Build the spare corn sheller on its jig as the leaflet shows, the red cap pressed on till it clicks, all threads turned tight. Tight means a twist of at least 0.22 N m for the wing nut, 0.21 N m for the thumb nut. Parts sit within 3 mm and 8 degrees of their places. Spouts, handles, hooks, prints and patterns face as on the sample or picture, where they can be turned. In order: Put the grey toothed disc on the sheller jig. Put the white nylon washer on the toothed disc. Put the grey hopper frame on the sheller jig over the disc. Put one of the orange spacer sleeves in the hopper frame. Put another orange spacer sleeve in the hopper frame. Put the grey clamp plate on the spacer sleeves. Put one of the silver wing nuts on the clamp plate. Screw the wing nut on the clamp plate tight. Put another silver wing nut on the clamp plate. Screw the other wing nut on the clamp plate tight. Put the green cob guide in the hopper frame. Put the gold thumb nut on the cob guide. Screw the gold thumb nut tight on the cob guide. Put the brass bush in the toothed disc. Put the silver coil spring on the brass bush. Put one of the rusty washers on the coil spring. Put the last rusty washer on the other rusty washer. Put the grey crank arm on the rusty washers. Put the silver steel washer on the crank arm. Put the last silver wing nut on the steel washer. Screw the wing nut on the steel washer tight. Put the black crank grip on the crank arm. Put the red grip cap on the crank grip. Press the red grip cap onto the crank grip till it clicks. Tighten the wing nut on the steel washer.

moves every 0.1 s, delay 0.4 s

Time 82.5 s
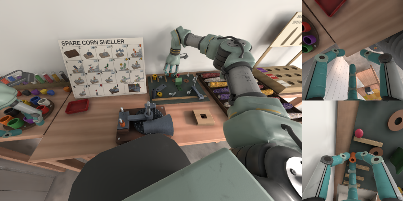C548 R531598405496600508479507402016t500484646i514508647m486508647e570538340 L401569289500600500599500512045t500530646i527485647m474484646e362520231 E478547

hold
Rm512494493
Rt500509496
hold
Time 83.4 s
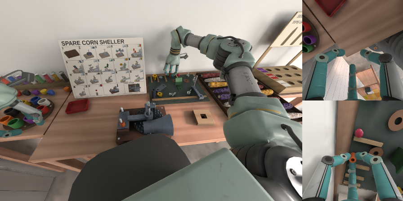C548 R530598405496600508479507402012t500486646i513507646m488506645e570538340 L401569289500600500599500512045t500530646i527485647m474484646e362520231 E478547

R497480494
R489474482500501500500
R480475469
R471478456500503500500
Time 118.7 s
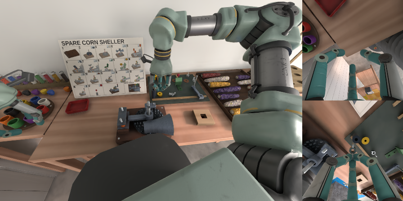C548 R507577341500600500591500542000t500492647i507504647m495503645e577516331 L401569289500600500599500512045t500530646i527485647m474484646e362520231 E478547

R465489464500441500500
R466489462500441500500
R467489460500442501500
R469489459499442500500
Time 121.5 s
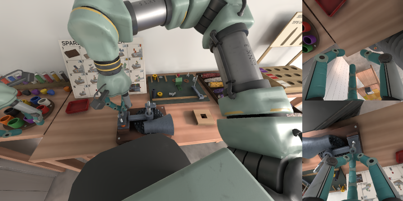C548 R471570306500600500421500562000t500492647i507504647m494503646e537505331 L401569289500600500599500512045t500530646i527485647m474484646e362520231 E478547

Rt501511494m506497497
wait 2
R498503496499500499500
R495508494499500498500t501512493i489487491m506496496
R495511493498500498500
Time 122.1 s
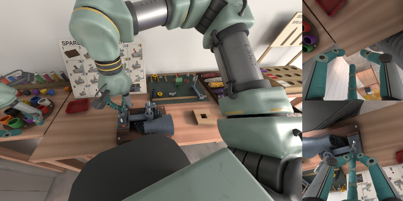C548 R472570306500600500421500562000t500492647i507504647m494503646e537505331 L401569289500600500599500512045t500530646i527485647m474484646e362520231 E478547

R497510495t501512493m507496495
R500509497t501513493i488486490m507496496
R501508499t501513493
R501506499t501513493
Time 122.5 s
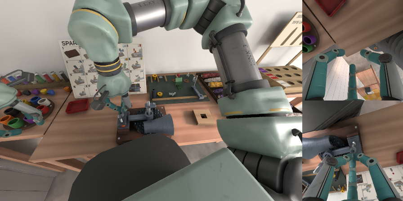C548 R471571305501600499421501562000t500492647i507504647m494503646e536505331 L401569289500600500599500512045t500530646i527485647m474484646e362520231 E478547

hold
hold
hold
hold
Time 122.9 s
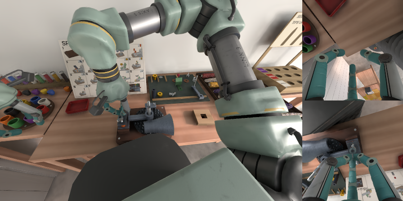C548 R470575304502600498421503562000t500492647i507504647m494503646e534507332 L401569289500600500599500512045t500530646i527485647m474484646e362520231 E478547

R502503500
R502506500
hold
R501503499
hold
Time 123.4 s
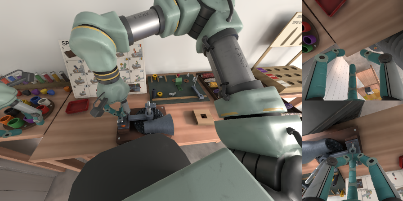C548 R470576304502600498422503562000t500492647i507504647m494503646e533508332 L401569289500600500599500512045t500530646i527485647m474484646e362520231 E478547

hold
R503499498501513501500t501510495i490491493m505497497e502496499
R506498496502527501500t500503498i497496498m502499499
R507498495503539501500t500499500i501500500m499500500
R507499493502544500500t500498500i502501500m498501500
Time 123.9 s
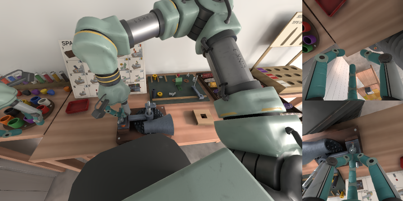C548 R470577304502600498422503562000t500492647i507504647m494503646e533509333 L401569289500600500599500512045t500530646i527485647m474484646e362520231 E478547

R505499492501546500500t500497500i502501500m497501500
R504500492500549500500t500496500i503501500m496501500
R502501492500549501500t500490500i509503499m491505500
R500501492500550501500t500489500i508502497m493504500
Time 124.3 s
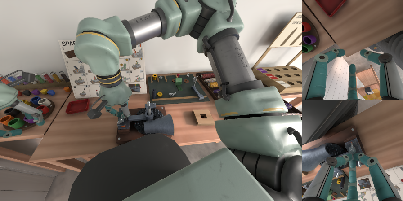C548 R471578304501600499438501579002t500491647i508505648m494504646e534508332 L401569289500600500599500512045t500530646i527485647m474484646e362520231 E478547

R499501492500554501500t500488501i507502497
R499501492500560500500t500490502i502501500m498502501
R500501494500565500500t500500501i499500501
R501500494500567500500t500504500
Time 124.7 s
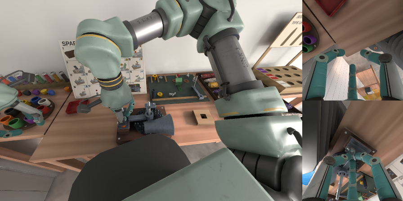C548 R472578302501600500481500598009t500489646i512509648m490505646e534508332 L401569289500600500599500512045t500530646i527485647m474484646e362520231 E478547

R500499495500568501500t500504500
R499499495500568501500t500502499m502499499
R498499496500568501500t500504498i494497497m506496497
R497499497500567500500t500507496i490495495m510494495
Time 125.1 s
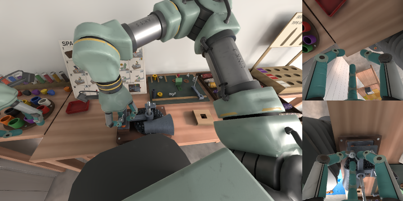C548 R472578299501600500543500590027t500476647i519510646m484509647e532509333 L401569289500600500599500512045t500530646i527485647m474484646e362520231 E478547

R496499497500567500500t500506497i492496496m507496496
R496499498500567500500t500502499i496498498m502499499
R496499498500568500500t500500501i499499500m497502502
R496499500500568501500
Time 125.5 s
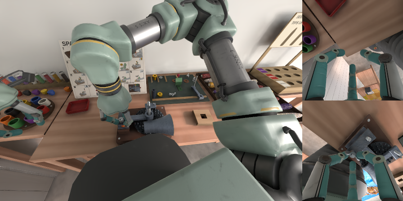C548 R471579298500600500594500533023t500479647i518510647m485509646e531510333 L401569289500600500599500512045t500530646i527485647m474484646e362520232 E478547

R496499501500568501500t500501500
R497499502500567500500t500502499i497498499
R497499503500567500500
R498499504500567500500e499503501
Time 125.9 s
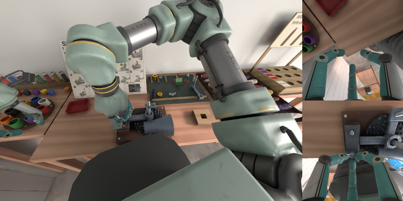C548 R469579297500600500586500449015t500482645i515509645m491505643e529512333 L401569289500600500599500512045t500530646i527485647m474484646e362520231 E478547

R499499504500567500500t500501500i498498499
R500499504500567500500t500500501i499499500m499500501
R501499505500568500500
R502500505500568501500t500499500i500499500m498501501
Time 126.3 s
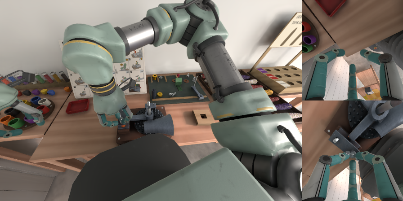C548 R468579298500600500526500403016t500482646i515509646m489507645e527513334 L401569289500600500599500512045t500530646i527485647m474484646e362520231 E478547

R503500505500568501500
R504500504500564501500i499500500
R504499502500546500500i499500500
hold
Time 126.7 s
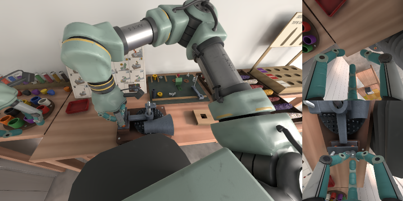C548 R467578299500600500451500413017t500482646i516509646m488507645e527514334 L401569289500600500599500512045t500530646i527485647m474484646e362520231 E478547

hold
hold
hold
R500494498500477500500
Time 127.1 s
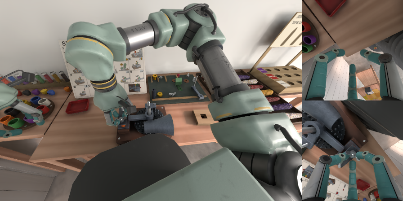C548 R468579301500600500405500468019t500482646i517509647m487507646e529517336 L401569289500600500599500512045t500530646i527485647m474484646e362520231 E478547

R499489496500454500500
R499484495500436500500m499501501
R500483494500431500500t500500501i501500500m497502501
R501488494500429500500
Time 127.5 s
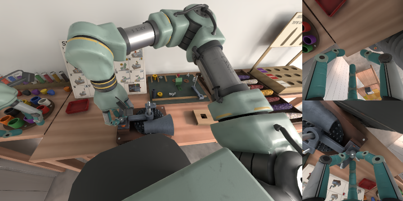C548 R468578301500600500403500475019t500482646i516509647m487507646e529517336 L401569289500600500599500512045t500530646i527485647m474484646e362520231 E478547

R502493495500428500500
R503497496500429500500
R504498497500429500500
R505499498500429500500
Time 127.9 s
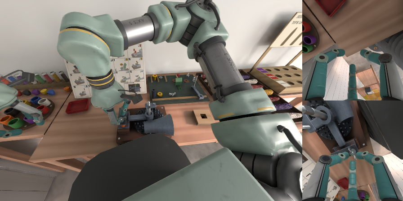C548 R467575300500600500434500425020t500481646i516509647m486508646e528513334 L401569289500600500599500512045t500530646i527485647m474484646e362520231 E478547

R505499498500429500500
R504499499500429501500
R503499499500429501500
R503499500500429500500
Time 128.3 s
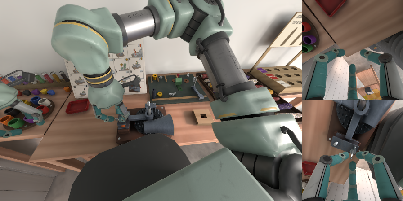C548 R468573299500600500511500401022t500481647i517509647m484509647e529510332 L401569289500600500599500512045t500530646i527485647m474484646e362520231 E478547

R503499499500429500500
R502499499500429500500
R502499499500429500500
R502499499500429500500
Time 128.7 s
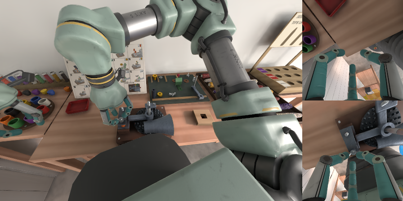C548 R469573298500600500580500440022t500481647i517509647m484509647e530509332 L401569289500600500599500512045t500530646i527485647m474484646e362520231 E478547

R502499499500429500500
R502499499500428500500
R503499499500428500500
R503499498500429500500
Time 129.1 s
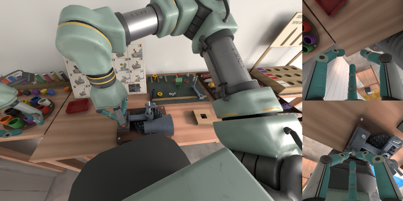C548 R469573298500600499600500508022t500481647i517509647m484509647e530508332 L401569289500600500599500512045t500530646i527485647m474484646e362520231 E478547

R504498498500429500500
R504498498500429501500
R505499499500429501500
R505499499500429500500
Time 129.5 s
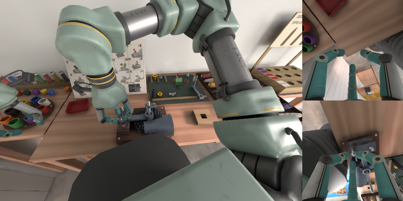C548 R469573298501600500553500585022t500481647i517509647m484509647e530507331 L401569289500600500599500512045t500530646i527485647m474484646e362520231 E478547

R505499500500429500500
R505501502500429500500
R504504503500433500500
R503510503500452500500
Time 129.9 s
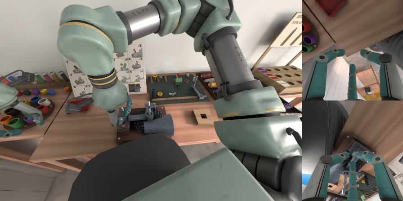C548 R470573298500600500475500597022t500481647i517509647m484509647e531507331 L401569289500600500599500512045t500530646i527485647m474484646e362520231 E478547

R502514501500477500500
R501514498500514500500
R500509496500543500500
R498504495500562500500
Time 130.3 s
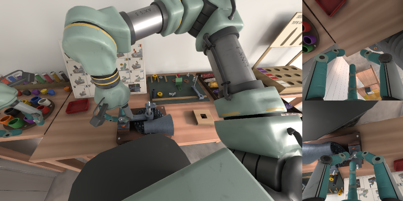C548 R471573298500600500417500556022t500481647i517509647m484509647e533507332 L401569289500600500599500512045t500530646i527485647m474484646e362520231 E478547

R497501495500569500500
R496500496500571500500
R496499497500572500500
R496499499500572500500i499501500
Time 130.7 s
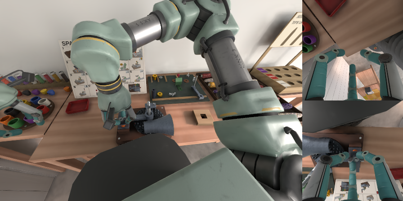C548 R471578298500600500411500546022t500481647i517509647m484509647e532510333 L401569289500600500599500512045t500530646i527485647m474484646e362520231 E478547

R496499500500571500500m500498499
R496499501500571500500i499502500
R496499502500571501500
R497499503500571501500
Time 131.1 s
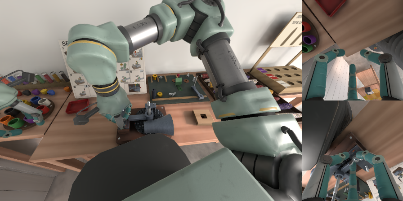C548 R470579297500600500471500596023t500481647i517508647m483511647e529511333 L401569289500600500599500512045t500530646i527485647m474484646e362520231 E478547

R498499504500571500500i499503500
R499499504500571500500m501498499
R500499504500572500500i499503500
R501499505500571500500
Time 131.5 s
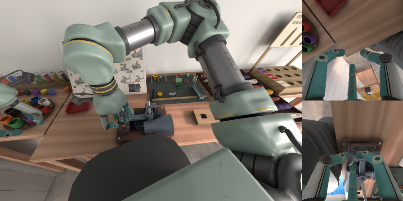C548 R468579297500600499550500586023t500481647i517508646m483510647e528513334 L401569289500600500599500512045t500530646i527485647m474484646e362520231 E478547

R502499505500572500500i499503501m501499500
R503499505500571500500
R504499504500571500500i499504501
R505499503500571500500m502499500
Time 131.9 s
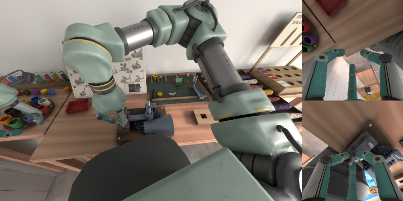C548 R467579299500600499598500522022t500481647i517509646m483509646e528515334 L401569289500600500599500512045t500530646i527485647m474484646e362520231 E478547

R506499502500571500500i499503500
R507499501500571500500
R507499500500571500500
R507500499500571500500i500503500
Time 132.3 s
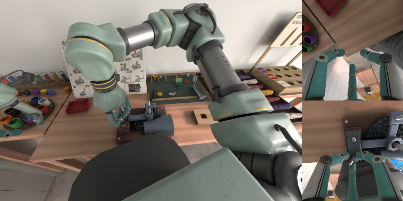C548 R467579301500600500588500452022t500481647i516509647m483509647e529517335 L401569289500600500599500512045t500530646i527485647m474484646e362520231 E478547

R507500498500572500500m502499499
R507499497500572500500
R506499496500572500500i500502500
R505499495500571500500
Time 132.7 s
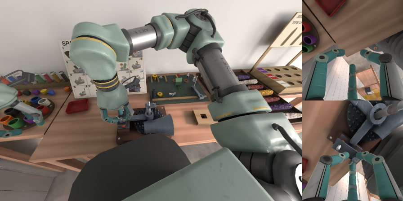C548 R469579302500600500515500401022t500481647i516510647m483509647e530520337 L401569289500600500599500512045t500530646i527485647m474484646e362520231 E478547

R504499495500567500500i501502500
R503499496500548500500
R502499498500526500500
hold
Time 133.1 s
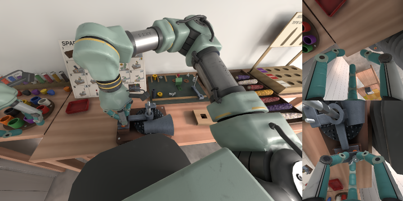C548 R471579301500600500445500416022t500481647i516510647m483509647e530523338 L401569289500600500599500512045t500530646i527485647m474484646e362520231 E478547

Rm502499499
Ri500501501
hold
R501496500500488500500m501498499
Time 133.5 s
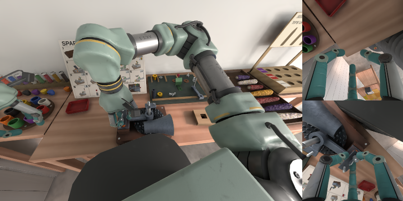C548 R472579300500600500404500473023t500481647i516510646m484510647e529526339 L401569289500600500599500512045t500530646i527485647m474484646e362520231 E478547

R500491502500466500500
R499486503500445500500i500501500
R498483503500433500500i500499499m500499499
R497486502500430500500m499501500
R497491501500429500500m499501501
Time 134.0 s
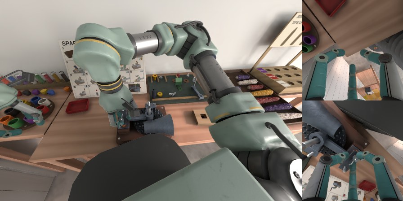C548 R472579300500600500405500469023t500481647i517511647m484510647e529526339 L401569289500600500599500512045t500530646i527485647m474484646e362520231 E478547

R497495500500429500500
R498498499500429500500
R498499498500429500500
R499499497500429500500
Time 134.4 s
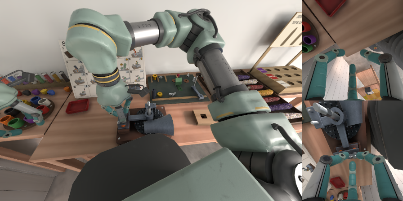C548 R471574301500600500443500418022t500481647i516510646m484508646e530519337 L401569289500600500599500512045t500530646i527485647m474484646e362520231 E478547

R499499497500429500500
R499498498500429500500
R500499498500429500500
R501499498500429500500
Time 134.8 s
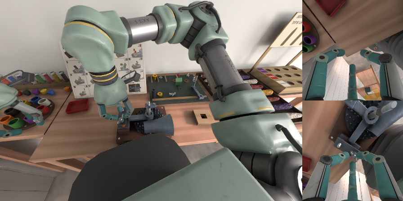C548 R469574301500600500531500405022t500481647i517510646m483509647e530516335 L401569289500600500599500512045t500530646i527485647m474484646e362520231 E478547

R501499498500429501500
R501499498500429500500
R501499499500429500500
R500499499500429500500
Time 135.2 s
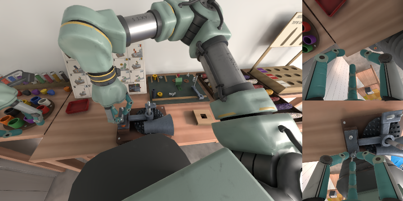C548 R469573301501600500591500458022t500481647i517510646m483509647e530513334 L401569289500600500599500512045t500530646i527485647m474484646e362520231 E478547

R500499499500429500500
R500499499500429500500
R500499499500428500500
R499499498500428500500
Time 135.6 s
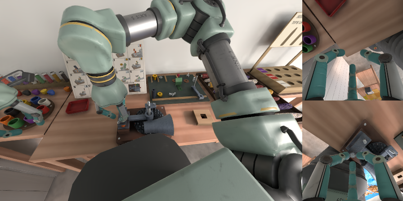C548 R469574300500600500593500538022t500481647i517510646m483509647e530511333 L401569289500600500599500512045t500530646i527485647m474484646e362520231 E478547

R499499498500429500500
R499499497500429500500
R499498497500429500500
R500498496500429500500
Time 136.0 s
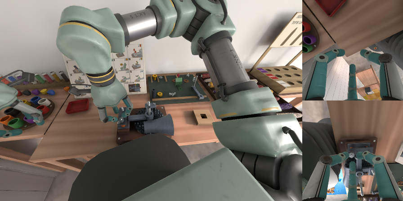C548 R468574300500600500545500589022t500481647i517510646m483509647e530510332 L401569289500600500599500512045t500530646i527485647m474484646e362520231 E478547

R501500495500429500500
R503503494500429500500
R503507495500441500500
R503512497500463500500
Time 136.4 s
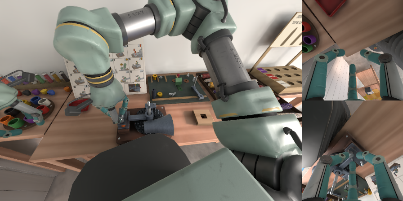C548 R467573299500600500455500589022t500481647i517510646m483509647e529508332 L401569289500600500599500512045t500530646i527485647m474484646e362520231 E478547

R501514500500496500500
R500512502500530500500
R499507503500555500500
R499502504500567500500
